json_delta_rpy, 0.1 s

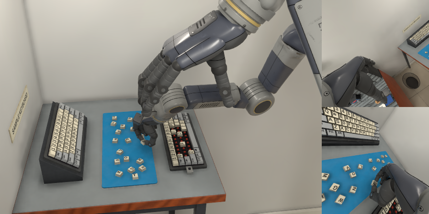R 541 -212 34, 0 1 -100, 63 -77 0, 4, tips 18 32 107, 18 59 109, 6 43 70, -10 40 62, -21 40 56. L 454 274 475, 0 0 -100, -100 0 0, 96, tips 15 12 123, 21 -106 124, 4 -106 125, -12 -107 122, -28 -104 102. Base. Camera 498 743 750, -1 -85 -52, -100 1 0

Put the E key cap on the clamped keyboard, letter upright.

{"right": {"position": {"x": -24.6, "y": 1.9, "z": 0.5}, "rotation": {"roll": -0.1, "pitch": 0.1, "yaw": -7.7}, "grip": 0.00, "middle": {"middle_x": 0.1, "middle_y": 0.1, "middle_z": -1.8}, "ring": {"ring_x": 0.1, "ring_y": -0.1, "ring_z": -1.6}, "little": {"little_x": -0.7, "little_y": -0.7, "little_z": -1.4}}}
